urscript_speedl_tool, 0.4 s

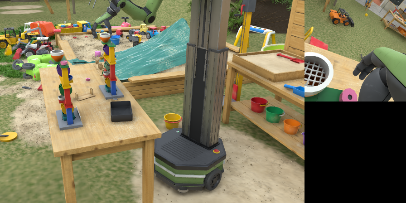R -290 442 1891, 0 100 0, -100 0 -2, 71, tips 14 2 124, 22 88 126, 4 88 126, -12 88 122. Base. Camera 776, 1 42 91, 100 -1 0

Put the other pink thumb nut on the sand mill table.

speedl(in_tool([-0.011, -0.008, 0.001, 0.00, 0.00, 0.03]), a=5)
rq_move(73)
set_thumb([0.006, 0.005, 0.000])
set_index([0.000, 0.000, 0.000])
set_middle([0.000, 0.000, 0.000])
set_ring([0.000, 0.000, 0.000])
set_base([0.000, 0.000, 0.000])
